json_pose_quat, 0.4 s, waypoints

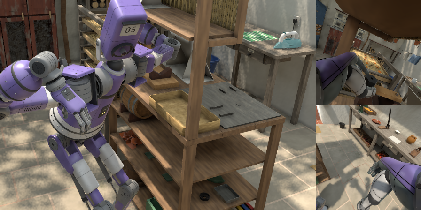R 239 -367 258, -18 18 -97, 98 5 -17, 80, tips 15 -1 124, 21 95 125, 4 94 125, -12 95 122. L -284 702 298, 9 89 -46, 96 -20 -20, 24, tips 15 -20 124, 14 -73 125, 7 -45 64, -10 -42 56. Base. Camera 1037 -1126 864, -48 76 -44, 83 55 5
{"right": {"position": [0.239, -0.367, 0.258], "rotation": [0.129, -0.689, -0.714, -0.003], "gripper": 0.080, "thumb": [0.015, -0.001, 0.124], "index": [0.021, 0.095, 0.125], "middle": [0.004, 0.094, 0.125], "ring": [-0.012, 0.095, 0.122]}, "left": {"position": [-0.284, 0.702, 0.298], "rotation": [0.392, -0.694, -0.496, -0.343], "gripper": 0.024, "thumb": [0.015, -0.020, 0.124], "index": [0.014, -0.073, 0.125], "middle": [0.007, -0.045, 0.064], "ring": [-0.010, -0.042, 0.056]}, "base": [0.000, 0.000, 0.000]}

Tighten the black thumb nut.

{"right": {"rotation": [0.130, -0.689, -0.713, -0.003], "thumb": [0.015, -0.001, 0.125], "index": [0.021, 0.095, 0.126]}, "left": {"position": [-0.280, 0.705, 0.297], "rotation": [0.472, -0.525, -0.675, -0.214], "gripper": 0.021, "thumb": [0.015, -0.024, 0.124], "index": [0.015, -0.075, 0.125], "middle": [0.007, -0.044, 0.074], "ring": [-0.010, -0.041, 0.066]}}
